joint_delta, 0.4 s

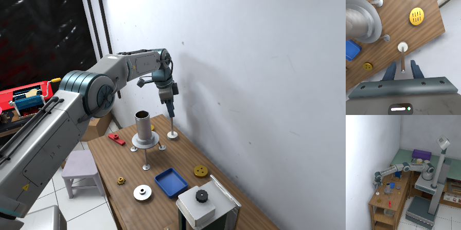R joints -47 69 -2 36 -7 71 68, 594 502 142, 16 -6 -99, 34 94 0, 40. Torso joints 545. Camera 335 -227 676, 28 76 -58, 93 -36 -4

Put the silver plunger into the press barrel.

R500499500501500500500460
